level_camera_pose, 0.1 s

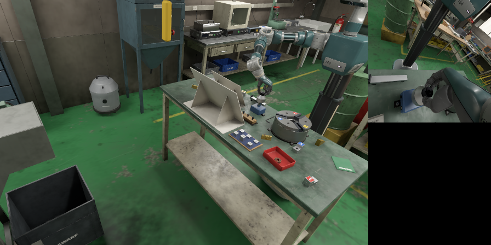R 564 648 1306, 1 100 2, 100 -1 -8, 21, tips 16 28 124, 24 64 126, 7 64 126, -10 43 56, -22 42 51. Base. Camera 1618, 3 58 82, 100 -6 0
R641662577501600502600499492021t500500500i500500500m500500500r500500500l500500500 B500500500

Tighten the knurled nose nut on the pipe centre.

R641662576501600501582500442006t500512497i498494498m499491497l501499501
